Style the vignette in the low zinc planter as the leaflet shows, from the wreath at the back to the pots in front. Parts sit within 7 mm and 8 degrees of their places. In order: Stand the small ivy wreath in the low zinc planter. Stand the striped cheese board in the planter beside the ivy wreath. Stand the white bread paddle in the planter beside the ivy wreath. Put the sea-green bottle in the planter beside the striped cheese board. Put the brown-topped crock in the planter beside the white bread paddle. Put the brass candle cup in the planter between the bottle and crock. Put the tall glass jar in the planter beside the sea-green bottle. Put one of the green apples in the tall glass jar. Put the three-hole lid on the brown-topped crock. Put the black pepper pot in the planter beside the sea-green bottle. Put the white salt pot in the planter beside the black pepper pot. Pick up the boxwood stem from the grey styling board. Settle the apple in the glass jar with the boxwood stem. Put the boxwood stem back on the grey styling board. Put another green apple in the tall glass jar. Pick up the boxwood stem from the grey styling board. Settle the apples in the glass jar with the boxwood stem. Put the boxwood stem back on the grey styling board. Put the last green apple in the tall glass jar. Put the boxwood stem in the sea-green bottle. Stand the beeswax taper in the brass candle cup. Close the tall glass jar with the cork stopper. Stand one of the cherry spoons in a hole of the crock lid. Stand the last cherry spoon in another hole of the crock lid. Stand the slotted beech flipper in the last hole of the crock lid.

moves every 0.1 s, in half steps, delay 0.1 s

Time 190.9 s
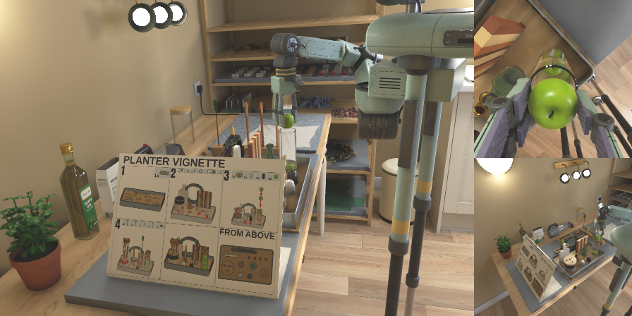C522 R538597575500600500587500548045e615558617

R500524500
R500516500
R500508500
hold
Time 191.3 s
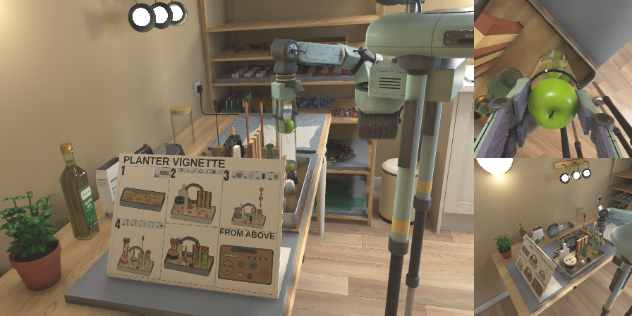C522 R538601575500600500587500548045e615561618

hold
R500500500500500500523
hold
hold
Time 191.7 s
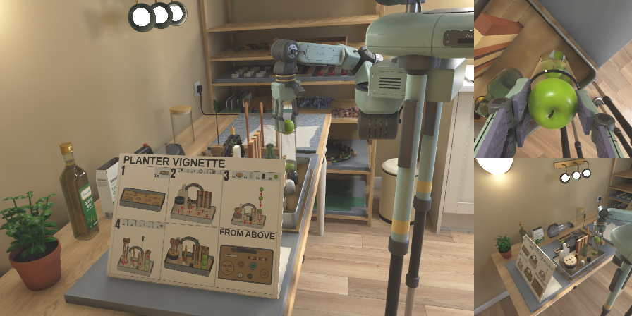C522 R538601575500600500587500548049e615561618

hold
hold
hold
hold
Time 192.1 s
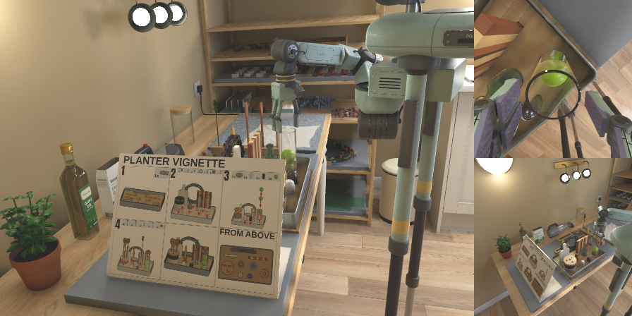C522 R538601575500600500587500548069e615561618

hold
hold
R500490500
R499476502500500500487
R493462507
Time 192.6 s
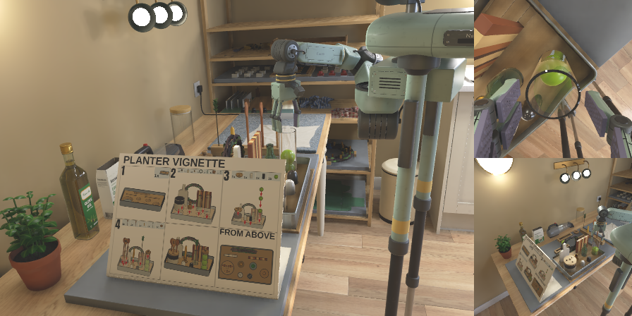C522 R538600575500600500587500548069e615561618

R483456518
R466456537502498501500
R449458555503496502500
R435464570504494501500e455484499
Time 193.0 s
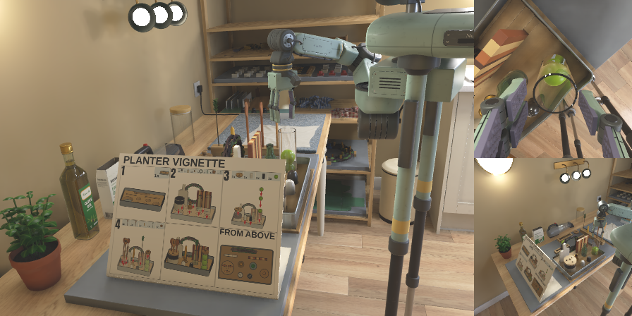C522 R534592579499600500587501549056e612558617

R428472577504494501500e451486499
R427476579505494503500e450492500
R425476580505494503500e445494500
R429476578505494503500e445492497
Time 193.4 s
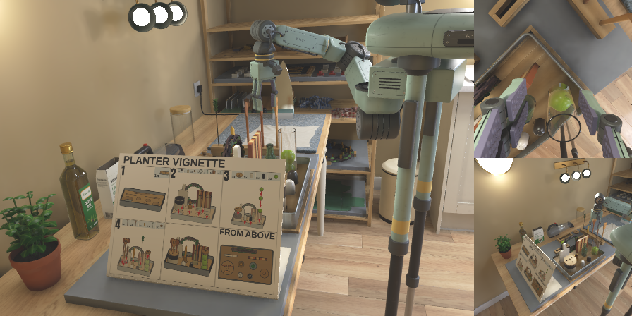C522 R520585594499600502585500552056e602555617

R433478573505494503500
R432476575505494503500
R429476575505494503500
R427476579507496504500
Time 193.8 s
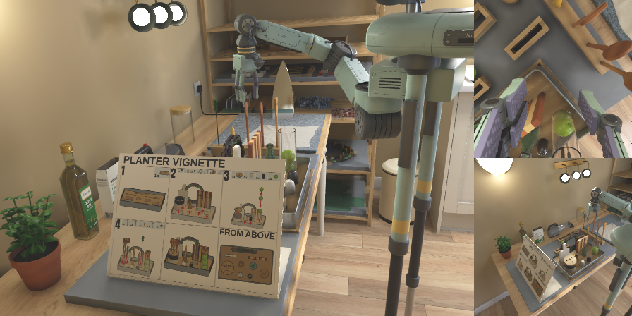C522 R505580610497600503583500556056e589554616

R425478580507494504500
R425480580507494504500
R427484579507494504500
R432490575
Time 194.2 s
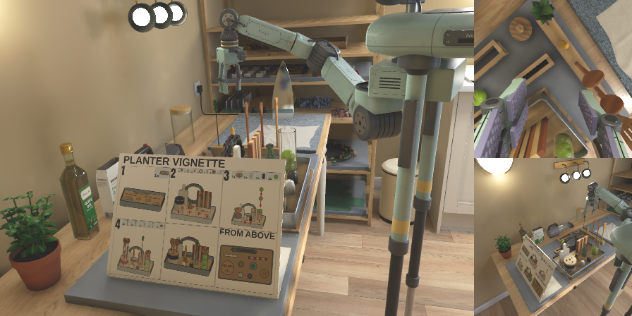C522 R489575627495600505580501559056e573552611

R440500566505496503500
R453512550
R466520537
R480522523
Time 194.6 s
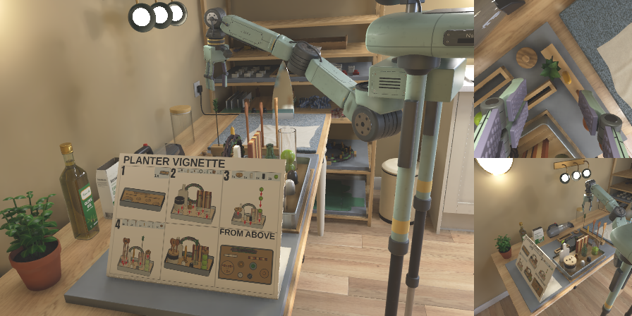C522 R477575640494600506579501562056e555552602

R490520512
hold
hold
hold
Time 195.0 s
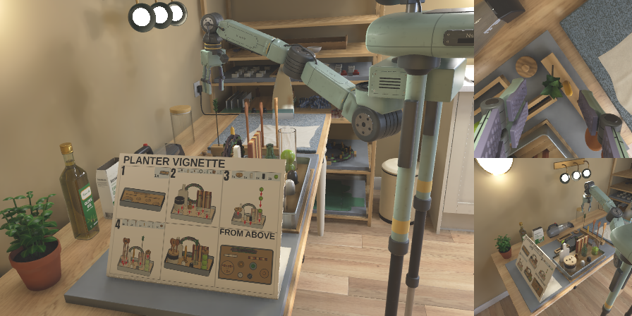C522 R474578643493599508579501562056e552554601

hold
hold
R498508499
R496518499
R494530501501498498500
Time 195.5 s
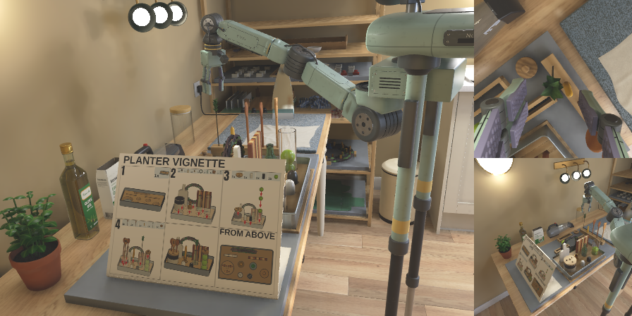C522 R474579643493599508579500562056e553554602

R496540502
R499550502
R499552502
R500548500
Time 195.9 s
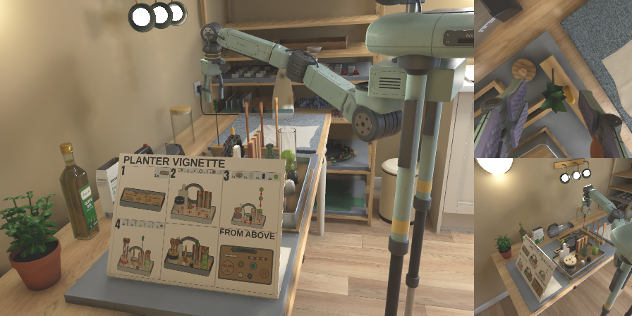C522 R473588643494599509578499562056e555558605

R500538500
R500526500
R500516500
R500508500
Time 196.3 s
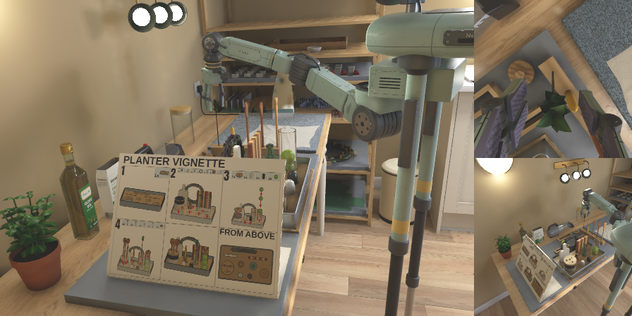C522 R473596643494599509578499562056e558562608

hold
hold
R500500500500500500460
R500500500500500500460
R500500500500500500460
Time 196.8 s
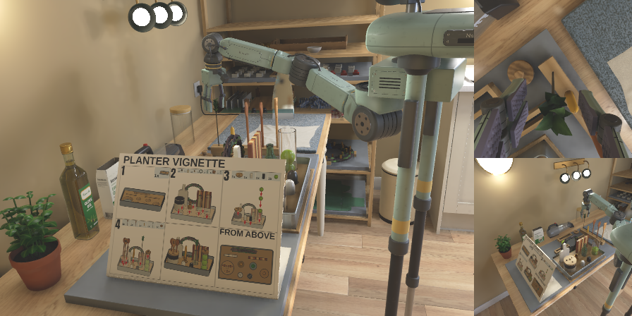C522 R473596643494599509578500562053e558562609

R500500500500500500463
hold
hold
hold
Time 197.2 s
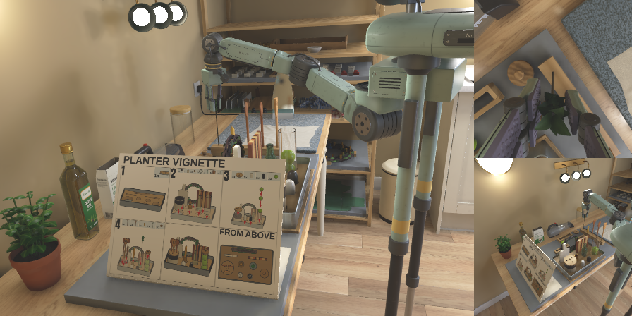C522 R473596643494599509578500562026e558563609

hold
hold
hold
hold
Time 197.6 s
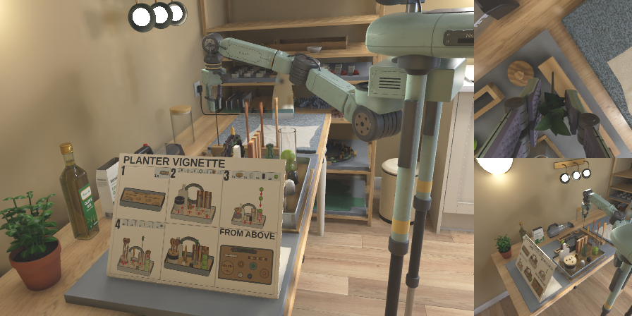C522 R473596643494599509578500562025e558563609

hold
R501488498
R501476498
R500462500
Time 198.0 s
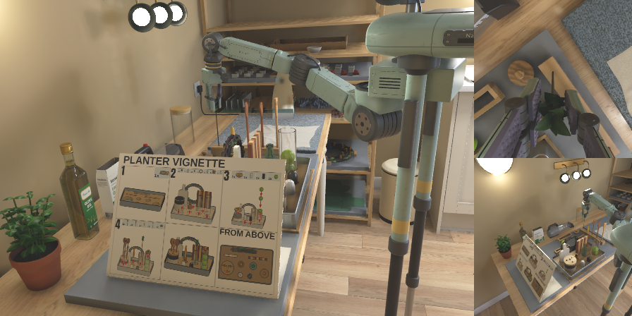C522 R473595643494599509578500562025e558562609

R500454500
R500450500
R502446497
R512446489501498503500
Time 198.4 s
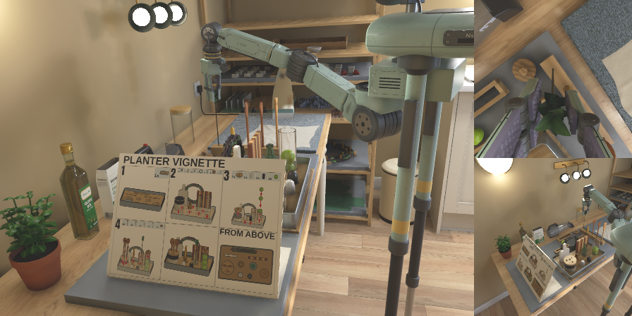C522 R473585643494599508578500562025e555558605

R527446477501494503500
R549448463499488504500
R565448449498482506500
R576454440498480506500
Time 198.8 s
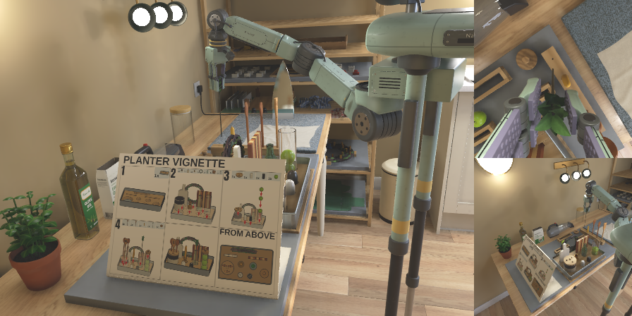C522 R480574637490599509574501567025e562552606

R578462436498478506500
R576464435497478508500
R573464440496478507500
R567464446495480504500
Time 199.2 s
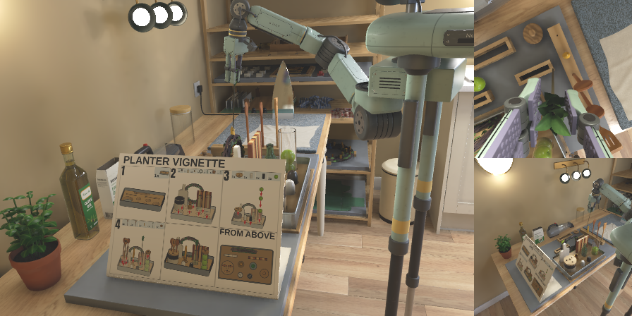C522 R496565624483598507563505578025e583549613

R561468451495482504500
R558470452497482505500
R562470450497482505500
R569470443497480505500
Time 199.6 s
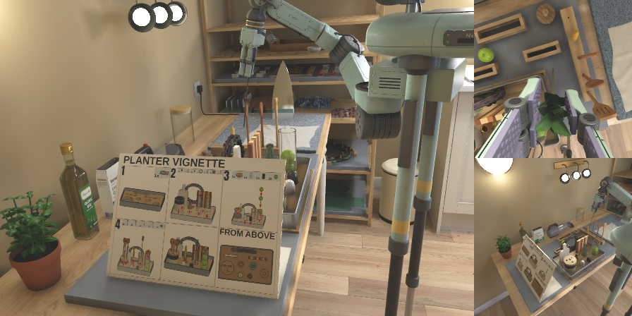C522 R510559614478598504552509585025e597549614

R578470436496478507500
R582470434494476506500
R582472434494476506500e570498489
R576476435494478506500e569492483
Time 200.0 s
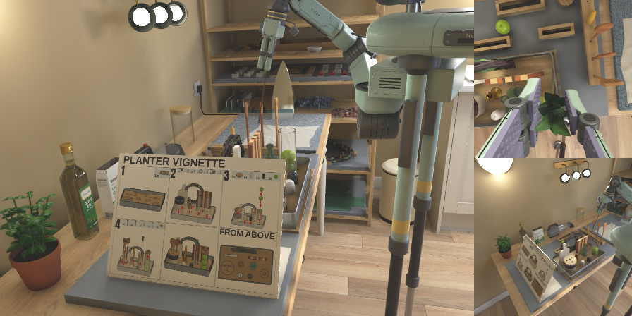C522 R526552601473596498537513592025e609551615

R575476437494480506500e558502488
R567480446495482504500e539512495
R560486453496486502500e531510497
R547492462e525506495
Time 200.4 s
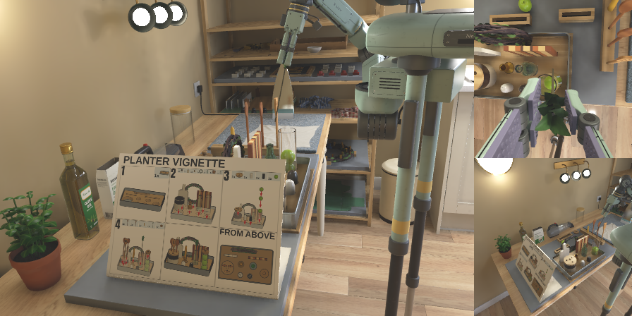C522 R541548589470595492524516596025e622552612

R536496471e521502494
R522502481496498499500
R512504489
R505504496
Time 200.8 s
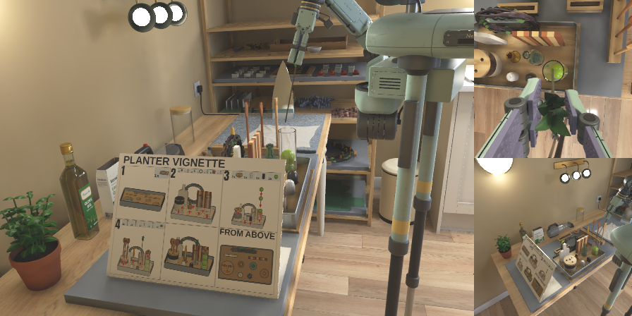C522 R548547583470595489521518596025e626553611

hold
hold
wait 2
R496508499502498497500
R489516498504496493500
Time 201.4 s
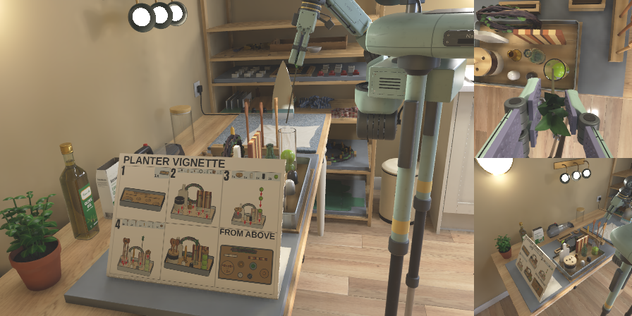C522 R548548583470595489521518596025e627553612

R481530497508494488500
R473544497512490486500
R466554497511488483500e464494507
R464558496512486482500e460492507
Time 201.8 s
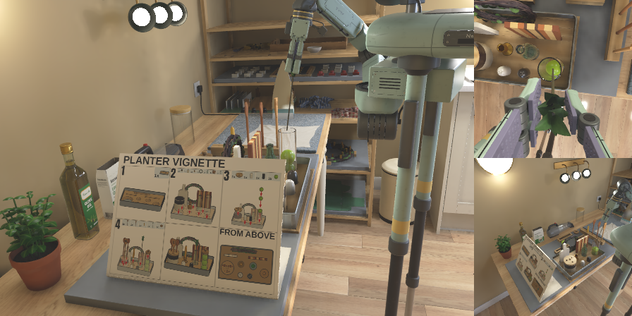C522 R544555582479598494517510598025e622553613

R466558494510486481500e458492506
R469554496509488482500
R473544497506490487500
R481534497506492492500
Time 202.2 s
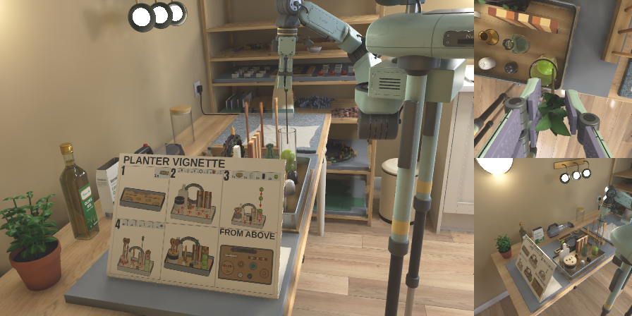C522 R537567581493600500508501600025e613551614

R488524497504496493500
R491516499503498495500
R496508499
R500502500500498500500
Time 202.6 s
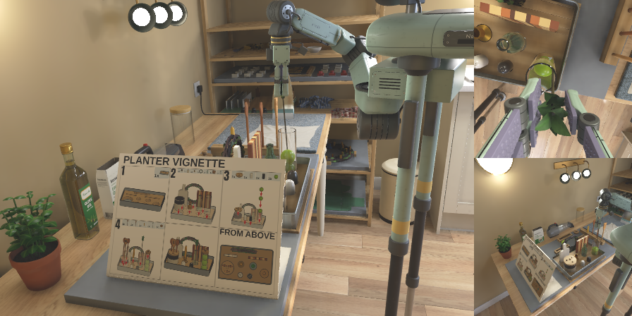C522 R534572581498600502505498600025e608551615

R500500500
hold
hold
hold
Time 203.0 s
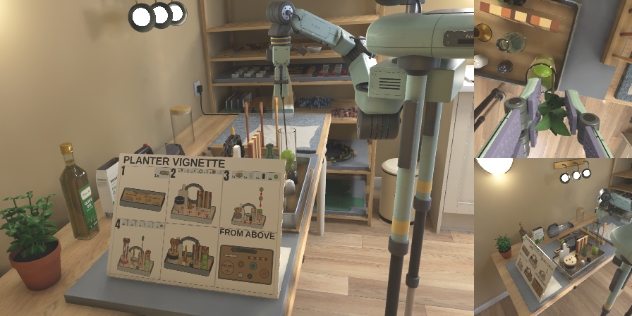C522 R534572581498600502505498600025e608551615

R500502500
R500506500
R498510499
R499510497
R499506494
